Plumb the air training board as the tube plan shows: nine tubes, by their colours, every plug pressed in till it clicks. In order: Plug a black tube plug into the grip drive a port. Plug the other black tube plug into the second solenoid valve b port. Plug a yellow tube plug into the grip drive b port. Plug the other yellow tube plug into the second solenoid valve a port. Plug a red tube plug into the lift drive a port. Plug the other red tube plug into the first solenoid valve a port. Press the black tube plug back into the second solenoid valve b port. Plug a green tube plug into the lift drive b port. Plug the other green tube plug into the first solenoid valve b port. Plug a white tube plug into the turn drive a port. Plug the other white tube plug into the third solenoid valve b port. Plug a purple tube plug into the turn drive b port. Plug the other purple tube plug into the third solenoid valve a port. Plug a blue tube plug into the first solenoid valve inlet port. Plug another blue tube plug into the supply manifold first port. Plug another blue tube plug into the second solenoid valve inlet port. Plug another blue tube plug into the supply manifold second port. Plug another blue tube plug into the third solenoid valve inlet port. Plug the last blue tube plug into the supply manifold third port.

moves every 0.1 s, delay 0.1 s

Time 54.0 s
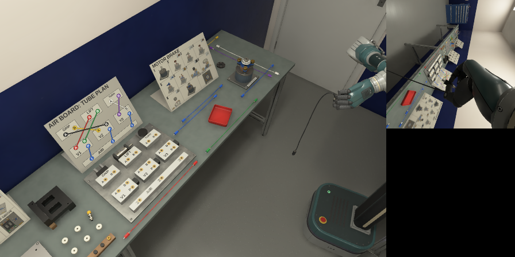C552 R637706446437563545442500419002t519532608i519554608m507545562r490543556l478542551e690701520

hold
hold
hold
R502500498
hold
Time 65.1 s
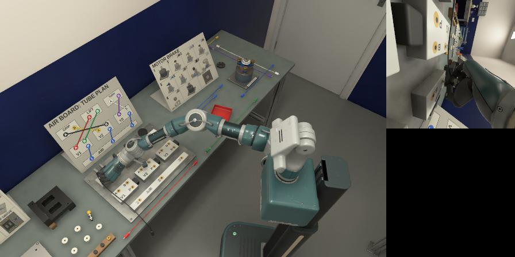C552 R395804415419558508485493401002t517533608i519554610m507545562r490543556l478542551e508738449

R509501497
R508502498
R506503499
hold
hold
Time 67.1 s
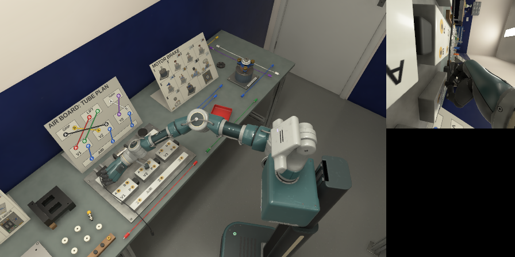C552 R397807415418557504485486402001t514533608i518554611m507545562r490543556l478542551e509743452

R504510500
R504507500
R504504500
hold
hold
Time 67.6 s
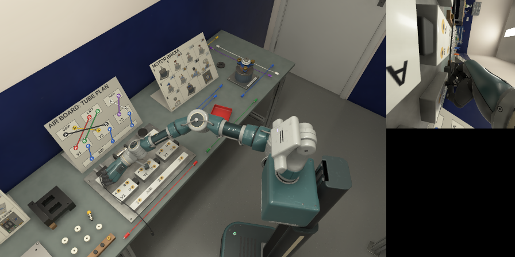C552 R397807415418557504485486402001t514533608i518554611m507545562r490543556l478542551e509743452

hold
R503502499t503510494i503487491
R502500499500500500500t500500499i500499500
R501499499t500499500i500501500
Rt500498500i500502500
Rt500497500i500502500
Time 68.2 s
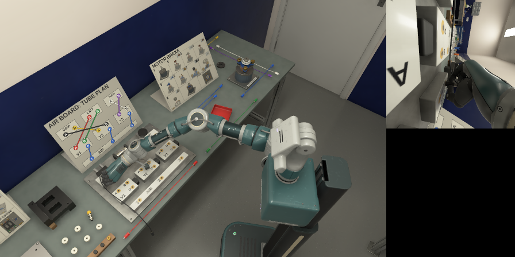C552 R397807415418558504485486402003t514532608i518556611m507545562r490543556l478542551e510743452

Rt500497500i500502500
Rt501493500i499511498m500499504r500499504l500498503
R504498499t501490499i498516496m500498507l500499503
R515494497t502494499i499511497m500499508r500498507l501498506
R527488495501502501500t502500499i500503499m499500506r500500504l501499504
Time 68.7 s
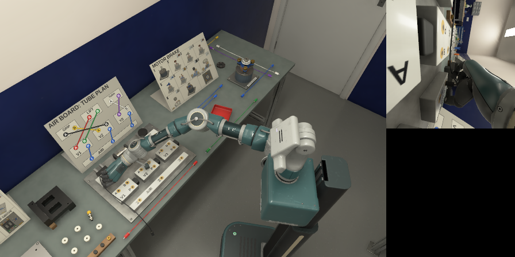C552 R397806415418558504485486402019t515522607i517570608m507543568r490542559l478541553e510743453

R534481486503508502500m499500505r500501503l500500503
R535475476506513503500i500498500r500500502l500500502e525523533
R536472469508516504500e522537521
R536470466509519505500e511534505
R540472464508520506500r500499501l501500501e500526492
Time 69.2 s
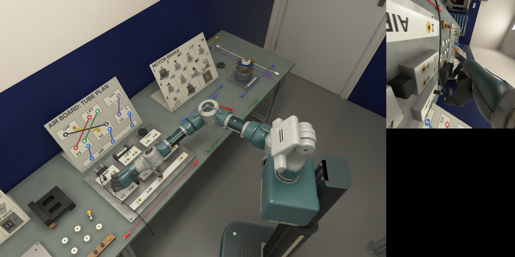C552 R415795406418552525467493406017t517524607i517569608m506543574r490541564l478540558e521749469

R547481460507516506500e495519487
R554493460505512504500r500499501e493517484
R558504460503507502500l500499501e494519483
R559510461502505501500e494521481
R559514462502503500500e494523477
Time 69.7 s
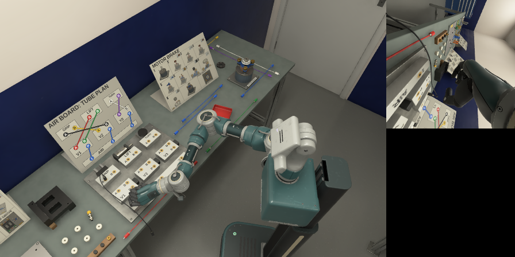C552 R441789388423543547447498415017t517524607i517569608m506543574r490540566l479539560e520760463

R559514461502503500500e492523472
R559515461502503500500e492525466
R558520462502503501500e494528462
R553530465e499532461
R546542469502502500500e505534463
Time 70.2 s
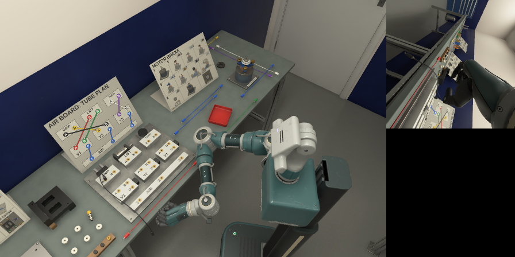C552 R470796370425541551443499418017t517524607i517569608m506543574r490540566l479539560e517773449

R534554477e511533471
R524561483e515531480
R515564489e516527487
R510558492e516522489
R506546495e513516492
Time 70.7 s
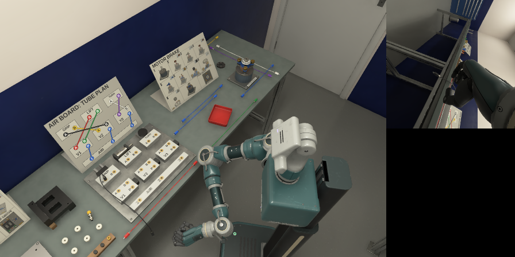C552 R484825360426541553441500419017t517524607i517569608m506543574r490540566l479539560e523789435

R505532496e509511494
R503517498
hold
R500500500500500500500
hold
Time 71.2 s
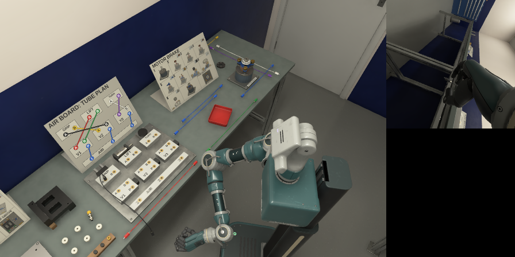C552 R486836359426541553442500419017t517524607i517569608m506543574r490540566l479539560e527794433

hold
hold
R501500499
hold
R500501499
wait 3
R488500500497497498500
R473500502493493496500
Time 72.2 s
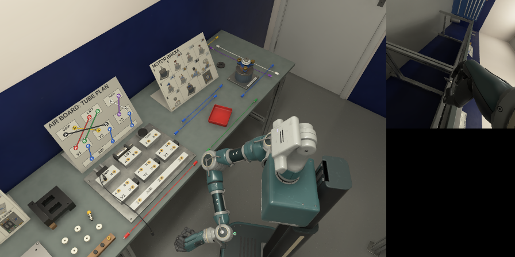C552 R485837359426541553442500419017t517524607i517569608m506543574r490540566l479539560e527794433

R459500504490490494500e489478527
R453500505488488493500e488474528
R451500505488489494500e490474525
R454501506489490494500e492478519
R464503507493493496500e495486512
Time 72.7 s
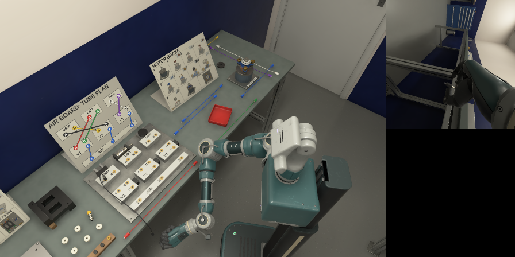C552 R465838360423555533455491411017t517524607i517569608m506543574r490540566l479539560e522784444

R473504507e497492506
R482504506
R488502504499500500500
R494501502
R497501501
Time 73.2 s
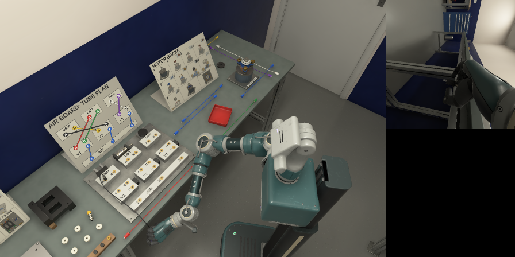C552 R452840363424560525460486409017t517524607i517569608m506543574r490540566l479539560e520780447

hold
hold
hold
hold
hold
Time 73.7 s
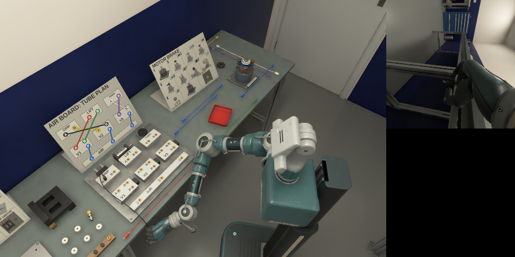C552 R451840364424560525460486409017t517524607i517569608m506543574r490540566l479539560e520780447

hold
Rt501505500i501495500
hold
Ri501495500
Rt500502500i500495500
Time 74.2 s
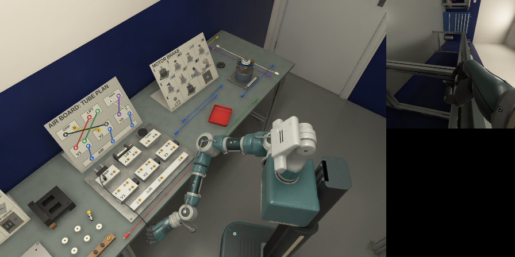C552 R451840364424560525460486409012t517528607i518566608m506543574r490540566l479539560e520780447

Ri500495500
Rt500502500i500495500
Rt500503500i500495500
Rt500504500i500495500
Rt500504500i501495500
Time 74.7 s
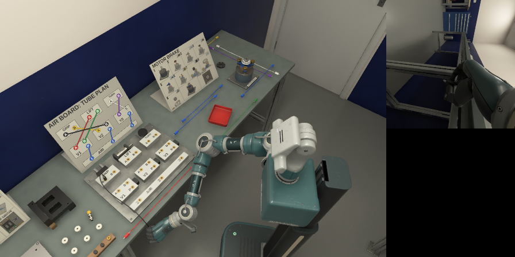C552 R451840364424560525460486409005t517531607i518559608m506543574r490540566l479539560e520780447

Rt501502498i501496498
Rt501509495i502490494m500500498r500501498l500501498
Rt502515492i503485491m500500497r500500497l501500497
Rt502516492i503485490m500500497r500500497l501501497
Ri503484490m500500497r500500497l501501497
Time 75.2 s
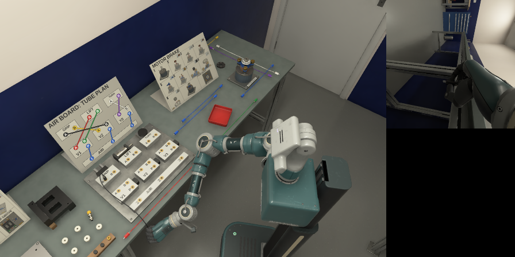C552 R451840364424560525460486409001t517534606i518556608m506543572r490540564l479539558e520780447

R506497495t502513494i503486491m500500497r500500497
R516492487t501509496i502490494m500500497r500500497l500500498
R525484482t501506497i501492495m500500497r500500497l500500498
R530473482501500500500m500500497l500500498e495493498
R527462490m501500497r500501497l500501498e492485503
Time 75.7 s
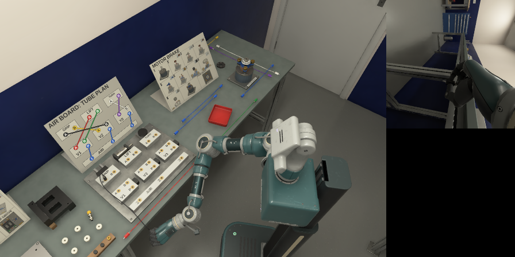C552 R456837360424560524460486409001t517534606i520557609m506543567r490540560l479540554e520781446

R520453501502501500500t501507497i502491495l500501498e491478510
R514449510503501499500t501509496i502489493m500501498e492474516
R511447513503501499500t501511495i502488492r499501499l500501499e493471516
R510448515t501512494i502487491m500501499e495470517
R509449517502501500500t501514493i503485490m500501499r500502499e497469519
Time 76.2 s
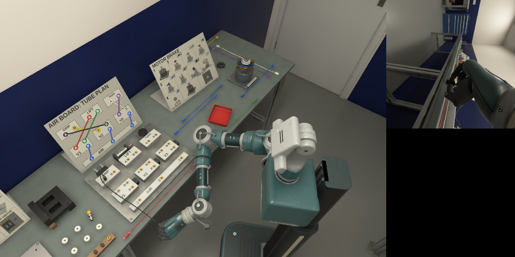C552 R466813361424560527459489409001t518534606i518556609m506544563r490541557l478541551e517770451

R506451523503501500500t502515492i503484489e500466523
R502455530503502500500
R497463538503502499500
R492470543
R488478547502501500500
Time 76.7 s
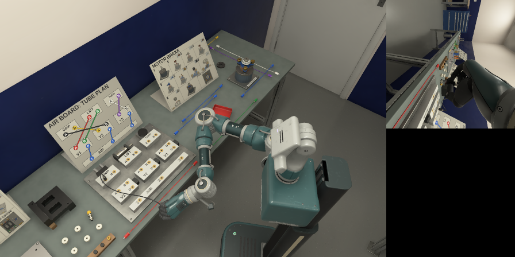C552 R468790375425559531458493410001t517535606i518556609m506545563r490543556l478542551e519754464

R485486549502501500500e532478538
R483492550502501500500e534480535
R481494550502501500500
R481496551
R482496550501500500500
